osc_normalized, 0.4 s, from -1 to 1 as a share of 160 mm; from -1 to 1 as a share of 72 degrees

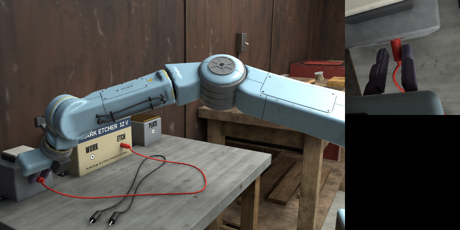R 850 8 55, 57 -20 -80, -34 -94 -2, 21. Base. Camera 366 652 372, 24 -94 -23, -97 -25 -1

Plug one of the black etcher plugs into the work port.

[-0.050, 0.017, 0.061, 0.000, 0.000, 0.028, 0.43, 0.000, 0.000, 0.000]
